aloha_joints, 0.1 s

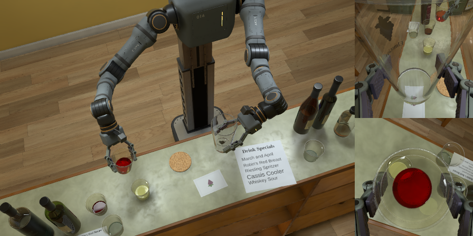R joints 34 58 82 62 -84 -30, 606 -521 1307, 59 6 -81, 35 -92 19, 76. L joints 68 -17 43 55 -79 118, 683 -161 1393, 14 -92 -35, -99 -15 0, 70. Torso joints 942. Camera 1261 -418 2504, -54 10 -83, 30 95 -8
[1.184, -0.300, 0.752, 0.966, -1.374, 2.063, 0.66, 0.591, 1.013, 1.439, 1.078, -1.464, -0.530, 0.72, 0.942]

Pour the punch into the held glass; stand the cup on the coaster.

[1.181, -0.301, 0.761, 0.965, -1.378, 2.067, 0.55, 0.767, 0.844, 1.467, 0.913, -1.640, -0.588, 0.70, 0.942]
